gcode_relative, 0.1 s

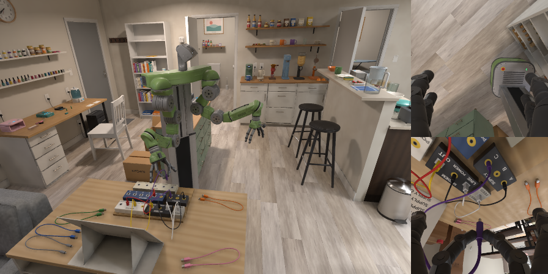R 335 -369 1008, 56 2 -83, -6 100 -2, 126, tips 18 -83 143, 18 83 143, -18 11 147, -18 -12 147. L 362 385 1023, 0 0 -100, 0 -100 0, 126, tips 18 74 147, 18 -74 147, -18 -74 147, -18 74 147. Base. Camera 1382 -831 1775, -73 54 -43, 61 79 -4

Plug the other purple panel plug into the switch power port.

T1 G91 G1 X-17.5 Y-5.6 Z-18.7 A0.0 B0.5 C2.1 S126.1
